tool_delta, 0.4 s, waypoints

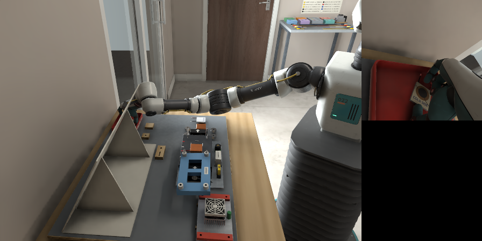R -257 629 1035, -10 99 8, -78 -13 61, 28, tips 16 17 107, 16 76 108, 6 44 66, -10 42 58, -22 41 52. Base. Camera 1466, -1 52 85, 100 2 0

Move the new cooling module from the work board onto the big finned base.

R500501493500500500501t499499500i500500500m500500500r500499501l501500501 B500500500
